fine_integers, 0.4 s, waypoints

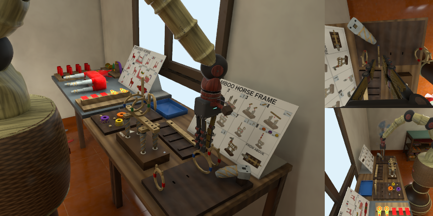R 614 -294 858, 0 1 -100, -100 -2 0, 22. Base. Camera 109 -818 1320, 48 77 -42, 86 -52 2
61370,-29384,85758,-22409,21985,99,2200,0,0,0

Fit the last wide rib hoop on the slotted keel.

61342,-29409,82129,-22409,21986,107,2121,-3,-5,1
